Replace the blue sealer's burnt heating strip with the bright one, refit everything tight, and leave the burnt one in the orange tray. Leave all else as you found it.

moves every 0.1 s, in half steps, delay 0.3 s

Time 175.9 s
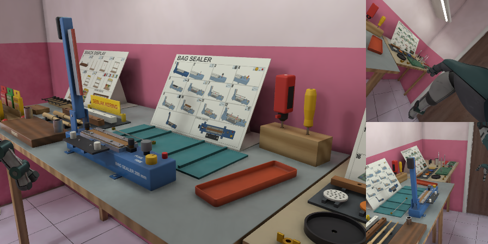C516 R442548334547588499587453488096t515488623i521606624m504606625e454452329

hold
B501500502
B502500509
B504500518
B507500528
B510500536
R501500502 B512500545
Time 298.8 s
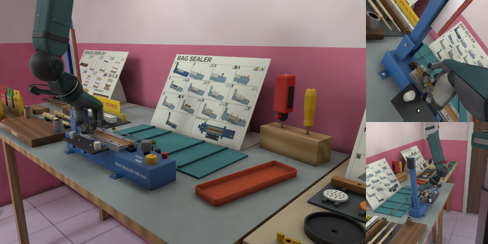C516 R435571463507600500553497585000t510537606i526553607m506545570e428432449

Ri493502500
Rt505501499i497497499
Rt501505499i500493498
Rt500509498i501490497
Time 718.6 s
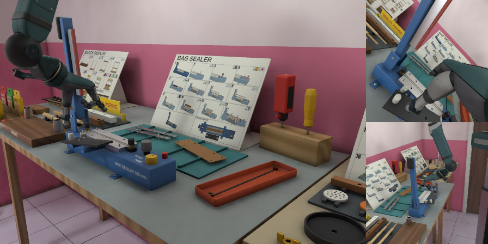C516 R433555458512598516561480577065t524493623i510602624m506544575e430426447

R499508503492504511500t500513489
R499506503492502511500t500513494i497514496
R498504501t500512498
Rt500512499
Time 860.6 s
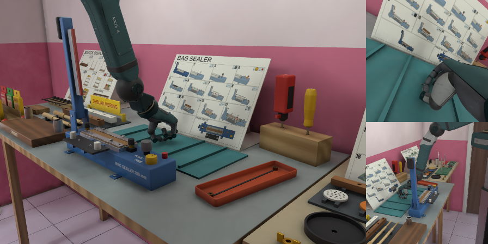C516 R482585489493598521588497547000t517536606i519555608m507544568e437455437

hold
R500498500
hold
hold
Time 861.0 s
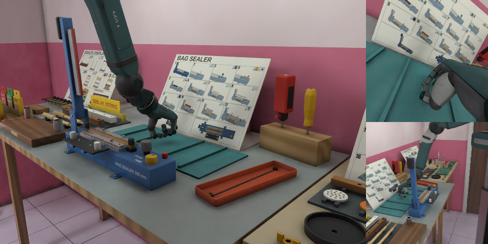C516 R482582489493598521588497547000t517536606i519555608m507544568e438452438

R495488494499498498500
R488474488496496497500
R483458483495494498500
R477452480494492496500
R472448473493488494500
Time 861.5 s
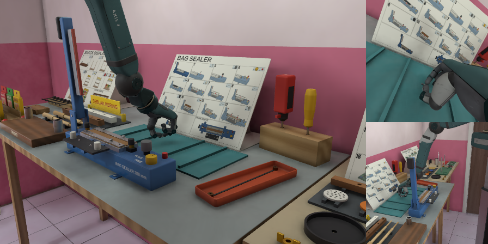C516 R482582489493598521588497547000t517536606i519555608m507544568e438450438

R465448468490484494500
R459456464488482493500
R453468460486478489500
R452480459485476487500
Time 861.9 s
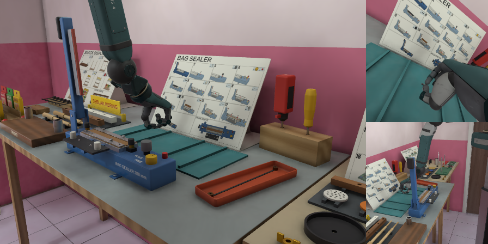C516 R478572484495598517585496552000t517536606i519555608m507544568e439438439

R453488460485474487500
R456492463485474487500
R461494468487474486500
R462496471489476485500
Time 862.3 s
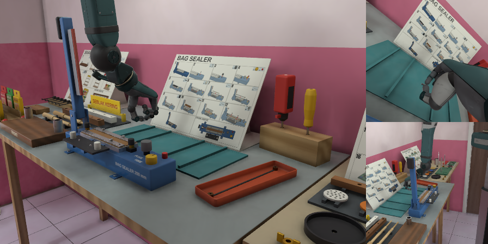C516 R469565476501600507576495565000t517536606i519555608m507544568e438427440

R467498476489476485500
R470498479491476485500
R474498481490474483500
R476498482490474483500
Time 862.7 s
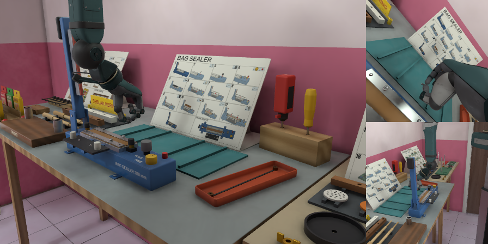C516 R460563468512599498561494579000t517536606i519555608m507544568e437424441

R477500484491476482500
R478500486491476482500
R479500488493476481500
R479500488493476481500
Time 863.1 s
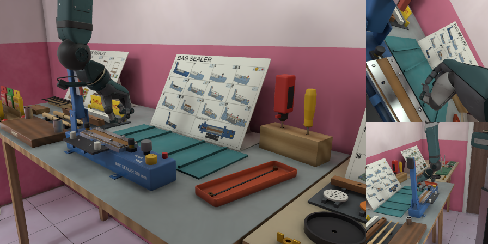C516 R455563464525597494545494589000t517536606i519555608m507544568e435425442

R479502488493476481500
R478502491494476478500
R479502492494476478500
R480502494494478478500
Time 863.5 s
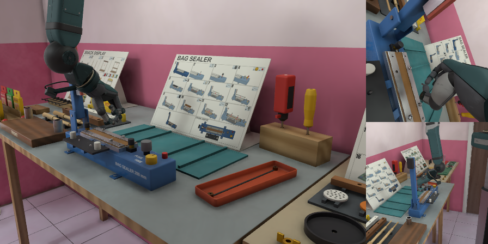C516 R452563461537593494530494595000t517536606i519555608m507544568e434426444

R480500494496478478500
R478500495498480477500
R477502498500480476500
R478504501500480476500
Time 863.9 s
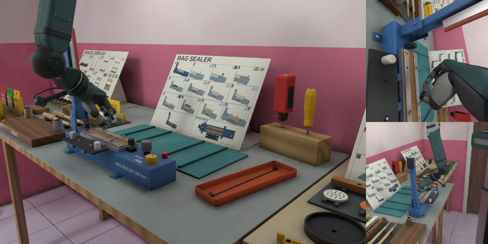C516 R448563460551586497513495599000t517536606i519555608m507544568e432430446

R479504503500480476500
R478504506500480476500
R477502507501480475500
R473504508503480474500
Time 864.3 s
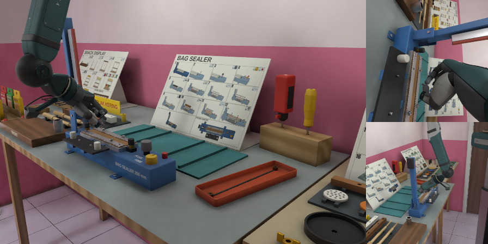C516 R444563460565576505498495600000t517536606i519555608m507544568e430436448

R472504511504480476500
R476504514505482478500
R478506515505486482500
R483510510503490488500
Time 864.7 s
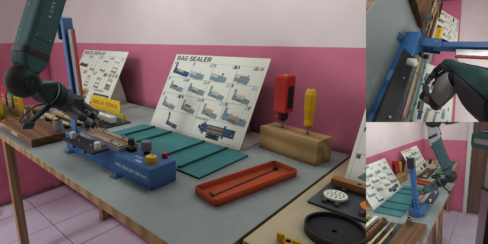C516 R440563461575564516483496598000t517536606i519555608m507544568e425444450

R487510506502492490500
R495508503
hold
hold
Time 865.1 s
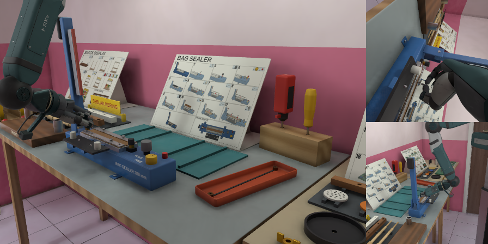C516 R436564464581552526471497596000t517536606i519555608m507544568e420452452

hold
R500504500
R501506502
R501508502
R500508500
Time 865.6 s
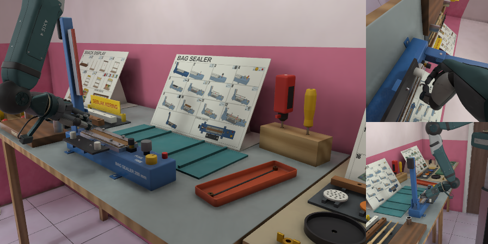C516 R435565465582551527470497595000t517536606i519555608m507544568e420453452

R500508500
hold
R500502500
hold
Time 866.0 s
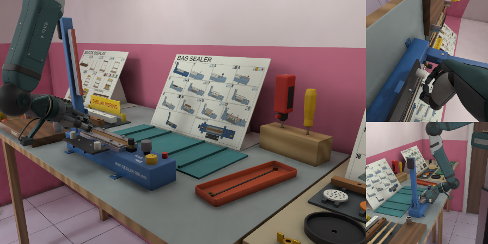C516 R435566465582551527470497595000t517536606i519555608m507544568e420454451

hold
hold
R502500499
R502502499
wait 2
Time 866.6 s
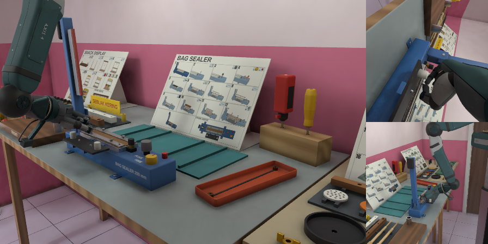C516 R435567465582551527470497595000t517536606i519555608m507544568e420455451

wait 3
R502500499
hold
R502500499500500500500
R502502499
hold
R500502500
R500502500
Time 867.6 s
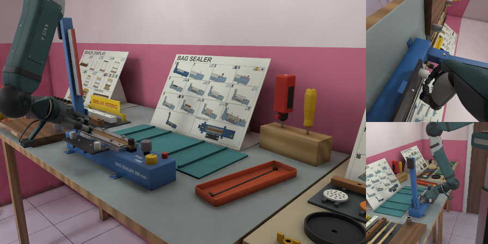C516 R436567465582551527471497596000t517536606i519555608m507544568e420455451

hold
hold
R500500500
hold
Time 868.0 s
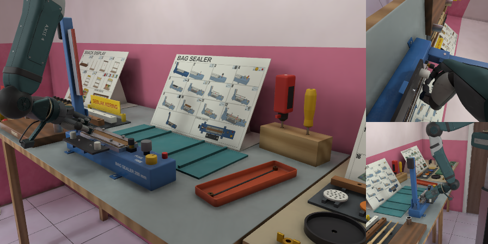C516 R436568465582551527471497596000t517536606i519555608m507544568e420455451

hold
R499502498
R497502499
R497502499
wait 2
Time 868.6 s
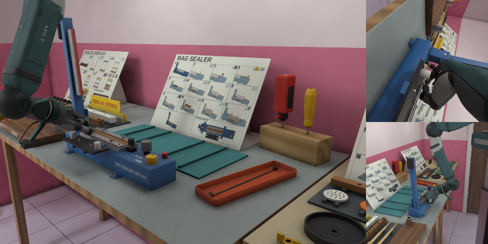C516 R436568465582551527471497596000t517536606i519555608m507544568e420456451

hold
Rt500501500i500499499
Rt499500500i500499500
Rt500498500i500502500
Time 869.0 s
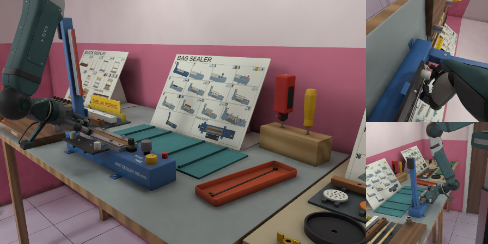C516 R436568465582551527471497596000t517536606i519555608m507544568e420456451

Rt500496501i499504500
Rt500496500
Rt500499500i499505500m500500502
Rm500499503
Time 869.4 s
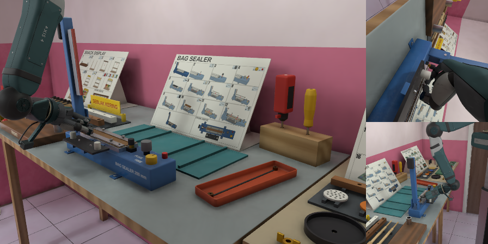C516 R436568465582551527471497596000t517535606i519555608m507544568e420456451

Rm500499504
Rt501500500m500499503
Rm500500502
Rm500500502
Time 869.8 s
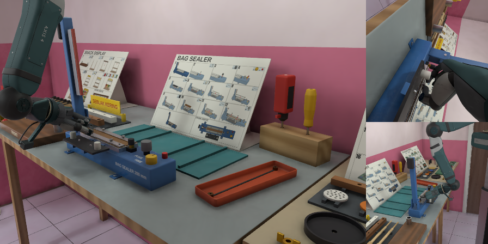C516 R436568465582551527471497596004t517533606i518561608m507543571e420456451

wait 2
R500492500
R500484500501500502500
R501476497499504507500
R505472496495506513500
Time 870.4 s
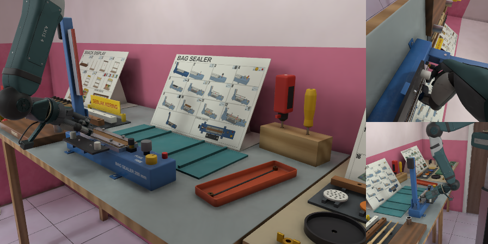C516 R436568465582551527471497596004t518533606i518561608m507543574e420456451

R511476495492512521500
R513484494492516530500
R511490495494520534500
R509492496494520534500
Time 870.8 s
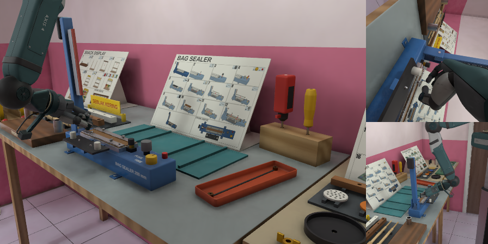C516 R436563464579556523474497596004t518533606i518561608m507543574e421450452

R507496497497522532500
R504498498499522531500
R503498501502524532500
R502498504504524531500
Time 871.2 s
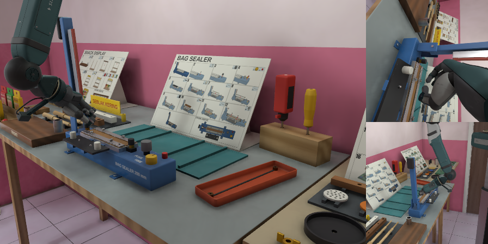C516 R438562462566574511488497599004t518533606i518561608m507543574e424438452

R501500502505526529500
R499500503505526529500
R499500503506526528500
R497500504506526528500
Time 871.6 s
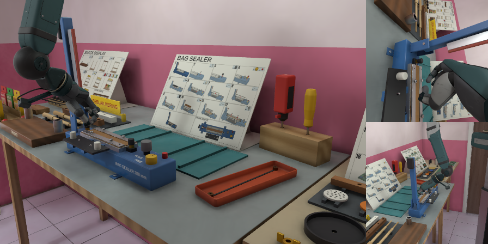C516 R437562462547588502508494599004t518533606i518561608m507543574e426430450

R497502504506528526500
R499502503506528526500
R499500503506528526500
R497500504506528526500
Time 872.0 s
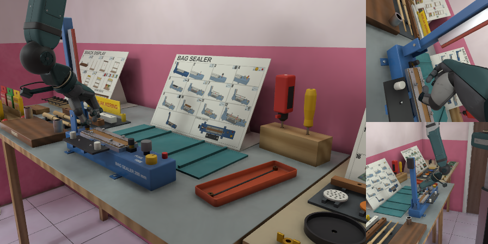C516 R436563463529596498528493596004t518533606i518561608m507543574e427427450

R496502502506526522500
R498502501504522518500
R500500500502512510500
hold
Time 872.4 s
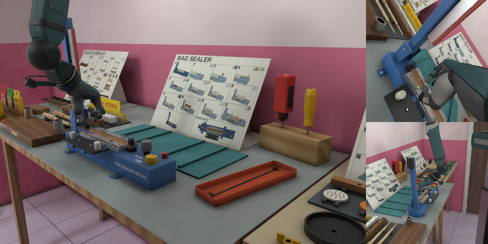C516 R435563463513599498546495589004t518533606i518561608m507543574e427425449

hold
R500500500500500500500t500499500i500501500
hold
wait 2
R500514500
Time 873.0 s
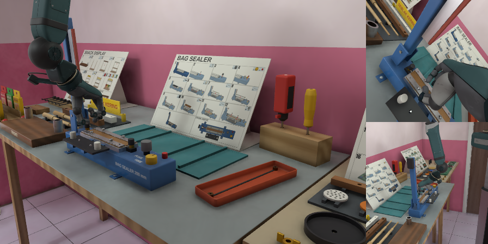C516 R435563463507600499553497585005t518532606i518562608m507543574e428424449

R500530500
R500536500
R500530500
R500518500
hold
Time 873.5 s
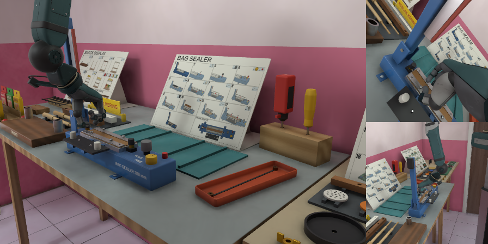C516 R435566463507600499553497585005t518532606i518562608m507543574e428427449

hold
Rt500505500i501495500
hold
Ri501495500
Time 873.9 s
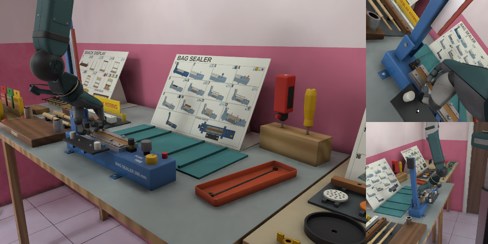C516 R435570463507600499553497585005t518532606i518562608m507543574e428431449

Rt500497500i500495500
Ri500495500
Rt500498499i500499499
Rt500502499i500498498m500501499
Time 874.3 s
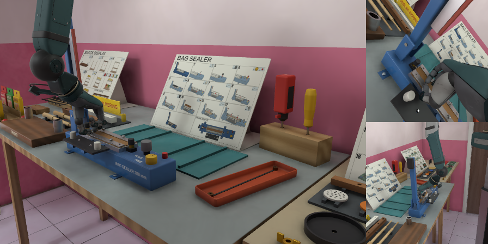C516 R435570463507600499553497585000t518535606i519557608m507543574e428431449

Rt500505498i501497497m500500497
Rt500505498i501496497
Rt500505498i501495497m500500497
Rm500500497
Rm500500497
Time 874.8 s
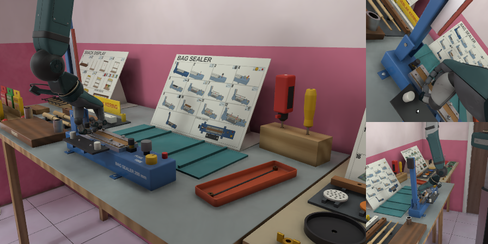C516 R435570464507600499553497585000t518535605i519555607m507544573e428431449

Rm500500497
Rm500500497
Rm500500497
hold
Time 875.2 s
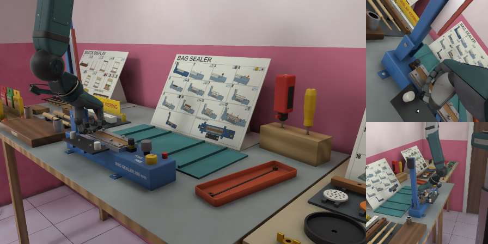C516 R435570463507600499553497585000t518536605i519555607m507543568e428431449

Rm500500497
hold
hold
Rm500501499
hold
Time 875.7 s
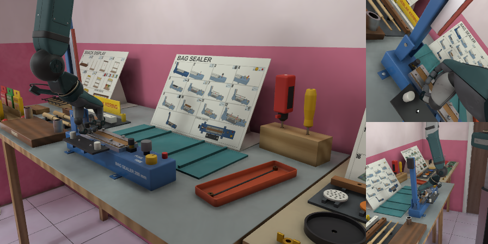C516 R435570463507600499553497585000t518536605i519555607m507543564e428431449

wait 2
Rt501503498i501498498m500500501
Rt500498500i500504500m500500502
Rt499498500i501505500m500499503
Rt496498500i503503500m500499503
Rt493500500i506500500m500500503
Rt492501500i508497500
Rt494502500i505496500m500500502
